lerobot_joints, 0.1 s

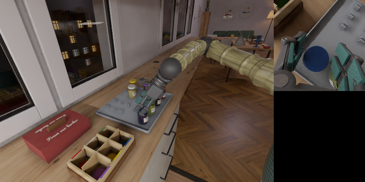R joints 107 58 80 133 68 72 68, 658 -164 1002, 55 12 -83, 22 -98 0, 61. Torso joints 580. Base. Camera 486 338 1363, 31 -83 -46, -94 -32 -4
{"j1.pos": 106.7, "j2.pos": 57.8, "j3.pos": 80.2, "j4.pos": 133.0, "j5.pos": 68.0, "j6.pos": 72.3, "j7.pos": 67.5, "grip.pos": 55, "t1.pos": 580.3, "forward.pos": 0.0, "left.pos": 0.0, "turn_left.pos": 0.0}

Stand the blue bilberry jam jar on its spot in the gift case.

{"j1.pos": 106.6, "j2.pos": 57.8, "j3.pos": 80.2, "j4.pos": 133.0, "j5.pos": 68.0, "j6.pos": 72.3, "j7.pos": 67.5, "grip.pos": 31, "t1.pos": 580.3, "forward.pos": 0.1, "left.pos": 0.0, "turn_left.pos": 0.0}
